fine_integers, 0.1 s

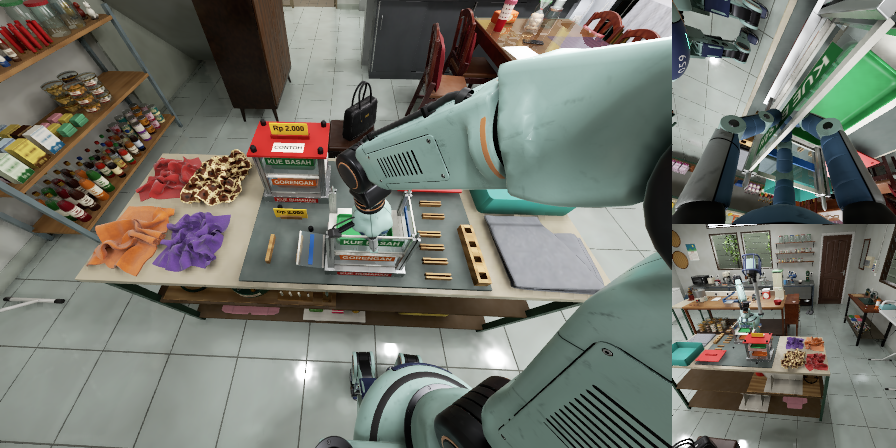R 325 130 1008, -1 -19 -98, 100 -1 -1, 2, tips 0 -12 146, 6 5 146, -7 5 145. Base. Camera 43 213 1507, 55 3 -84, 5 -100 0
32526,12987,100794,21292,21180,-2212,248,0,-1164,14593,632,475,14568,-655,489,14547,0,0,0

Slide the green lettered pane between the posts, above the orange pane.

32517,12981,100618,21288,21187,-2221,1194,0,-1867,14592,1279,822,14561,-1254,787,14540,-13,8,0
